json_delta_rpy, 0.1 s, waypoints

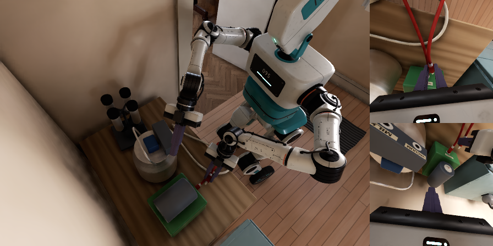R 654 139 305, 50 48 -72, -58 80 12, 0. L 525 221 86, 37 14 -92, -53 84 -9, 18. Base. Camera 775 473 1023, -25 -50 -83, -90 44 1

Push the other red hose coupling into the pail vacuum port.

{"right": {"position": {"x": -8.3, "y": -101.0, "z": -3.1}, "rotation": {"roll": 0.6, "pitch": 20.1, "yaw": -13.6}}, "left": {"position": {"x": 1.8, "y": -81.5, "z": 63.9}, "rotation": {"roll": 2.7, "pitch": -0.8, "yaw": -14.6}, "grip": 0.00}, "base": {"forward": 0.0, "left": 0.1, "turn_left": 0.0}}
